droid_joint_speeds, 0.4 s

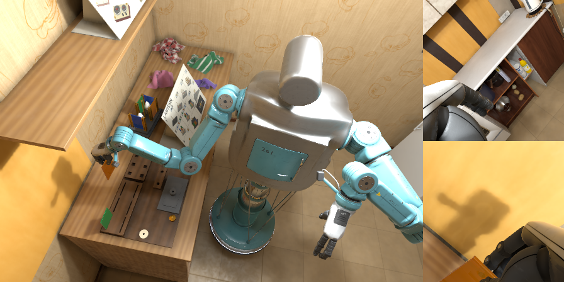R joints 34 12 59 102 -33 -88 8, 306 -663 275, 1 -2 -100, 11 -99 2, 0, tips 15 38 124, 24 52 125, 6 52 126. L joints 79 43 -50 137 66 -115 76, 376 171 473, 0 0 -100, -100 0 0, 96, tips 15 12 123, 21 -106 124, 4 -106 125. Torso joints 464. Base. Camera 722 -114 1271, -56 -14 -82, -33 94 7

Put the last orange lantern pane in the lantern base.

[-0.15, 0.34, 0.41, 0.11, 0.32, -0.15, -0.40, 1.00, 0.000, 0.000, 0.000, 0.000, 0.000, 0.000, 0.000, 0.000, 0.000, 0.00, 0.00, 0.00, 0.00, 0.00, 0.00, 0.00, 0.00, 0.000, 0.000, 0.000, 0.000, 0.000, 0.000, 0.000, 0.000, 0.000, 0.000, 0.000, 0.000, 0.000]
